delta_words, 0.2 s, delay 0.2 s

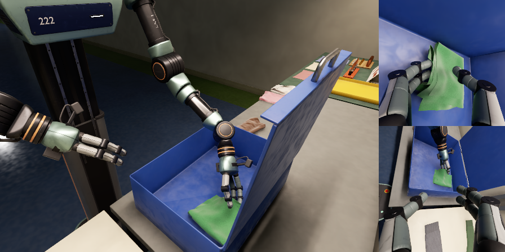R -184 347 409, 74 63 21, 62 -53 -58, 56, tips 0 -37 146, 12 36 147, -12 36 147. L 143 591 474, 9 64 -76, -52 -63 -58, 40, tips 0 30 146, 12 -28 146, -12 -28 146. Base. Camera 1458, 0 54 84, 100 0 0

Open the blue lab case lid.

R right 0 open 1t500500500i500500500m500500500 L right 7 up 3 away 11 tipnear 1 tipleft 1 open 1t500500500i500499500m500500500 B500500500
